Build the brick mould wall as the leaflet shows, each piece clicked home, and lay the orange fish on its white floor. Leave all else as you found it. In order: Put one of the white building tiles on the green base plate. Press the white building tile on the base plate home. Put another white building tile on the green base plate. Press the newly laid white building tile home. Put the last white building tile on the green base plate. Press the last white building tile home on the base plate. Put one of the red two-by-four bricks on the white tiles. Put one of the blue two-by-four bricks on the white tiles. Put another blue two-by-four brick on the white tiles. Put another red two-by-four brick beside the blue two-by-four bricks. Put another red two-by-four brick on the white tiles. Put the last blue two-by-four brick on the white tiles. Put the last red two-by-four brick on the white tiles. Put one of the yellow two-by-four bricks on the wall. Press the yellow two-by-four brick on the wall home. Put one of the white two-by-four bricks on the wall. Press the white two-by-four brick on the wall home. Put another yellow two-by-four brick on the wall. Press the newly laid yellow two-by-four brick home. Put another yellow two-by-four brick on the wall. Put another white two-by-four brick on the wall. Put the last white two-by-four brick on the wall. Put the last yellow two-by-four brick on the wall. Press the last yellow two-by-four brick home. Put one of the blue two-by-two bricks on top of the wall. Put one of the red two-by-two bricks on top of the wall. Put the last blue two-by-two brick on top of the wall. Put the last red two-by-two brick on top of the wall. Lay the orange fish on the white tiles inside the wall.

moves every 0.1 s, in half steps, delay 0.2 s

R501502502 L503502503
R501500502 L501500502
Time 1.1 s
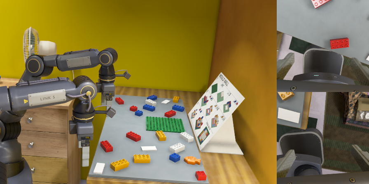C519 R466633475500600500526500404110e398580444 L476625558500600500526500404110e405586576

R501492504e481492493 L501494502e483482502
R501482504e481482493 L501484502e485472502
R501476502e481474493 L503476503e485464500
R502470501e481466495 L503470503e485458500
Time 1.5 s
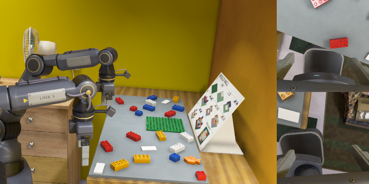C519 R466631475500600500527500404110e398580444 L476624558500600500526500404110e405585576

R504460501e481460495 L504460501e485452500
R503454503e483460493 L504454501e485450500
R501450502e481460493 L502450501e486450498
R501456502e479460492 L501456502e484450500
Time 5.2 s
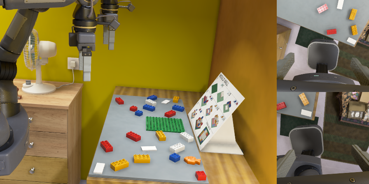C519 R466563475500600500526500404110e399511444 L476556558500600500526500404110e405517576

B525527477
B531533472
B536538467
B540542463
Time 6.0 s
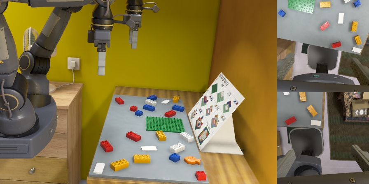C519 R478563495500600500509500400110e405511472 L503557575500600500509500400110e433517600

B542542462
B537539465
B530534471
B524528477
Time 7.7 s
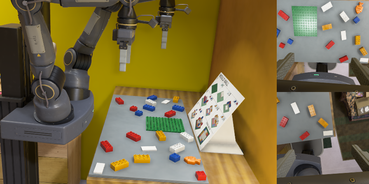C519 R495563509500600500491500400110e417511504 L533556583500600500491500400110e470515626

R478592496 L511560575498508499500
R476600496 L513564582500508500500
R474604495 L514568585501510498500
R477602494 L515566583501510498500
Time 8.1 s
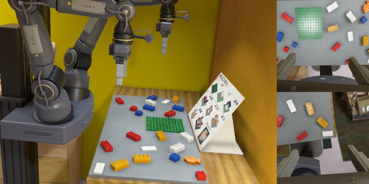C519 R492578508500600500491500400088e414511504 L536566595500600499487499401097e468514634

R474606495 L514568587500510500500
R474608495 L516568585500510500500
R477604494 L515568583500508500500
R475606493500498500500 L514568585500508500500
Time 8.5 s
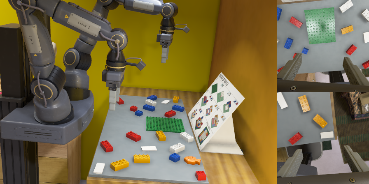C519 R487602507500600500491500400080e416511504 L539581614500600500479500402080e467514643

R477604494 L514568585501510498500
R477604494 L515568583501510498500
R477604494 L515568583502510501500
R479598494499500498500 L515566583502508501500
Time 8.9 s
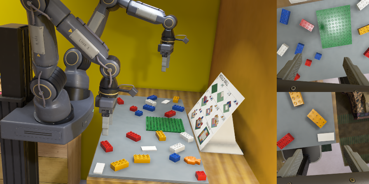C519 R482625505499600500492500400080e427511503 L543595632500600499472499404080e469516648

R483590495 L515566583500508500500
R488570497 L513566582500510500500
R492552500 L514568585501510498500
R496526501 L515566583501510498500
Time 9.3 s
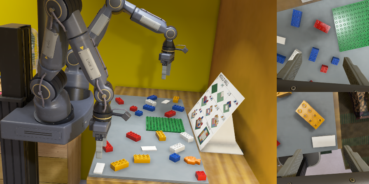C519 R478646504500600500492500400080e447517499 L547610650500600500466500406080e475521653

R498510499 L514570587501510498500
L514568585501508498500
L515568583500508500500
L515566581500510500500
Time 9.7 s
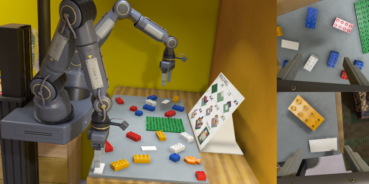C519 R477653504500600500492500400080e456520499 L550625669500600500458500409080e482529660

L515566581501510498500
L512568576501508498500
L511566567502506499500
L507556543502504501500
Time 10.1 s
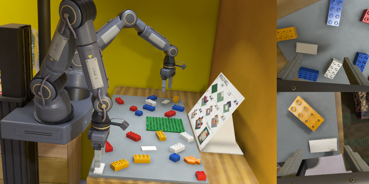C519 R477653504500600500492500400080e456520499 L554640687500600499452499412080e490541669

L502546521500504500500
L500524506
hold
hold
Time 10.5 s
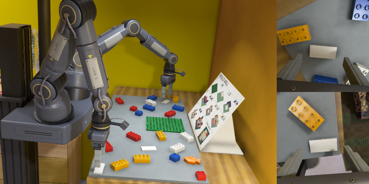C519 R477653504500600500492500400080e456520499 L556653698500600500448499414080e495552674

L498500499
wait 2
R498504499
R496504499 L497500497
R496504499
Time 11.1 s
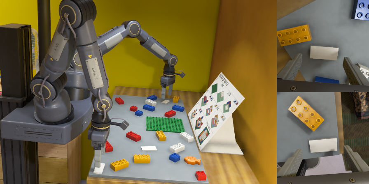C519 R477653504500600500492500400080e456520499 L556654698500600500448500414080e495553675

hold
hold
L498502499
R498512499
R498526499
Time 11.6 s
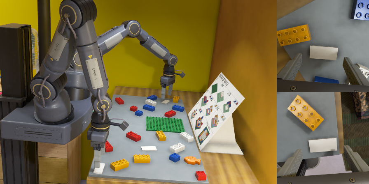C519 R477653504500600500492500400080e456520499 L556654698500600500448500414080e495552674

R498534499
R498536499
R498528499
R498518499
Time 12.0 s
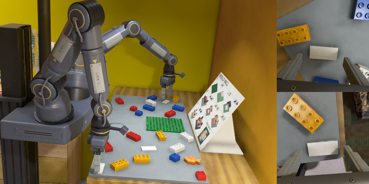C519 R477659504500600500492500400080e462523500 L556654698500600500448500414080e495552674

hold
hold
R498502501500500500470
L498500499
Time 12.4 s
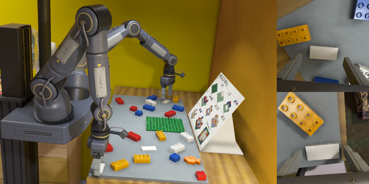C519 R477661504500600500492500400080e468526501 L556654698500600500448500414080e495552674

hold
hold
hold
hold
hold
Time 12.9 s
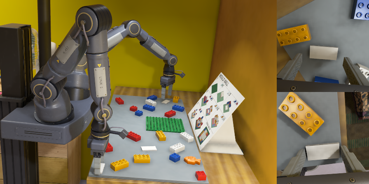C519 R477662504500600500492500400063e468526501 L556654698500600500448500414080e495552674

hold
R498482499
R499464502
R511462520
R528470543
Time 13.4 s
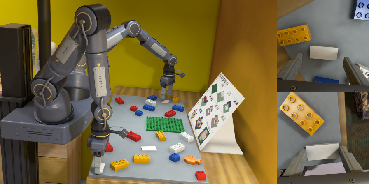C519 R477660504500600500492500400063e465525501 L556654698500600500448500414080e495552674

R545482562500498500500
R554494577
R557502582
R558504584
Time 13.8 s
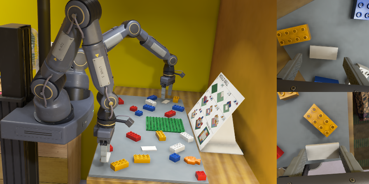C519 R483653512500600500493500400063e461520504 L556654698500600500448500414080e495552674

R559502587502498501500
R558502584
R558502584501498498500
R558502584
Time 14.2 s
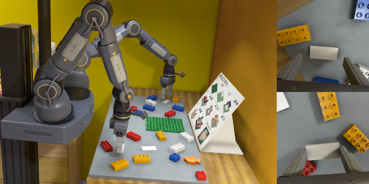C519 R496652531499600500494500400063e470522515 L556654698500600500448500414080e495552674

R558502582e532522536
R560502583e534526534
R559502580502498501500e532526542
R558502582e531528546
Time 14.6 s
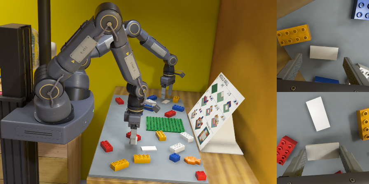C519 R509653550500600499494499400063e478527526 L556654698500600500448500414080e495552674

R558502582501498498500e529532545
R557500582
R557500582
R558502582
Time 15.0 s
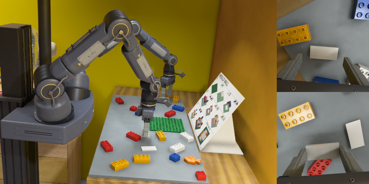C519 R523653569500600500496500400063e486534536 L556654698500600500448500414080e495552674

R560502583500498500500
R558502582
R558500582501498498500
R560500585
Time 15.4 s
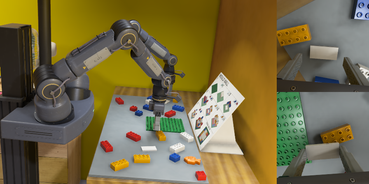C519 R536653587499600499496499400063e492544548 L556654698500600500448500414080e494552674

R559504580
R553510572502498499500
R538520552
R520526526
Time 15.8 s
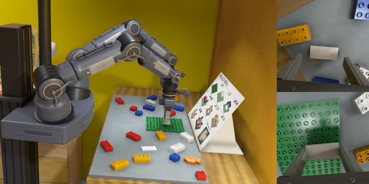C519 R549653605499600499497499400063e496559561 L556654698500600500448500414080e494552674

R508518508
hold
hold
hold
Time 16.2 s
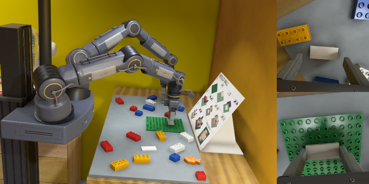C519 R554657613499600500498500400063e497571568 L556654698500600500448500414080e494552674

hold
hold
hold
R497498497
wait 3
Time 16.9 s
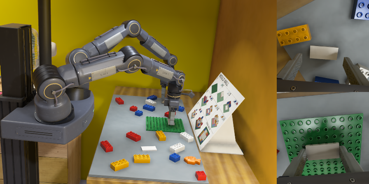C519 R555657613500600500498500400063e497570568 L556654698500600500448500414080e494552674

R499506498
R501510496
R501510496
R499508498
R496508499
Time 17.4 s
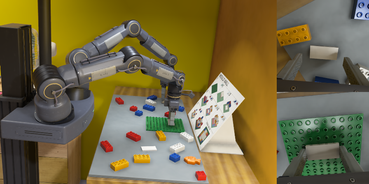C519 R555658613500600500498500400063e497571568 L556654698500600500448500414080e494552674

R497512497
R497514497
R497520497
hold
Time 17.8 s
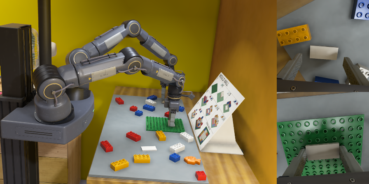C519 R555659613500600500498500400063e497572568 L556654698500600500448500414080e494552674

R497520497
hold
hold
R497510497
R497504497498500499510
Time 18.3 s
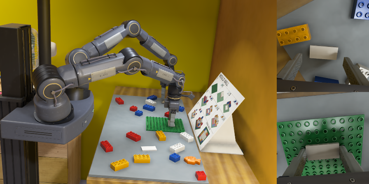C519 R555659613500600500498500400063e497573568 L555654698500600500448500414080e495552674

R497502497498500499508
hold
hold
R496498499
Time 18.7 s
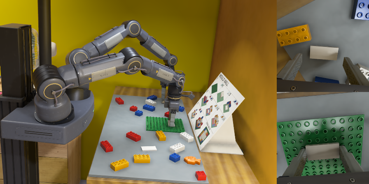C519 R555659613500600500498500400068e497572568 L556654698500600500448500414080e495552674

R496490499
R499484498
R499490498
hold
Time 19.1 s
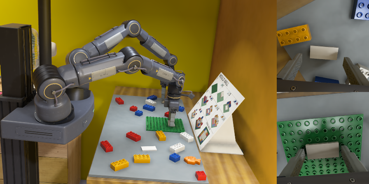C519 R555658613500600499498499400071e497571568 L556654698500600500448500414080e494552674

R496502499502500501468
hold
R499500498
hold
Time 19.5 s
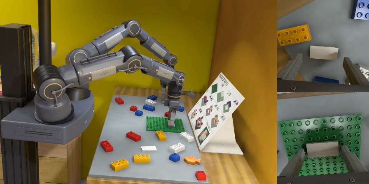C519 R555657613500600500498500400070e497571568 L556654698500600500448500414080e494552674

hold
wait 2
R499504498
R499510498
R499512498
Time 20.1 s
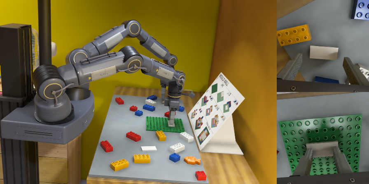C519 R555657613500600500498500400039e497571567 L556654698500600500448500414080e494552674

R498510499
R496510499
R496512499
R496516499
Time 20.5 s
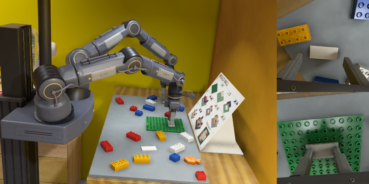C519 R555658613500600500498500400039e497572568 L556654698500600500448500414080e494552674

R496520499
R497524497
R497526497
R497528497
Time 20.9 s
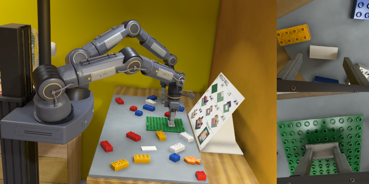C519 R555658613500600500498500400039e497572568 L555654698500600500448500414080e495552674

R497528497
hold
hold
R497510497 L501516498
R497494497 L501532496
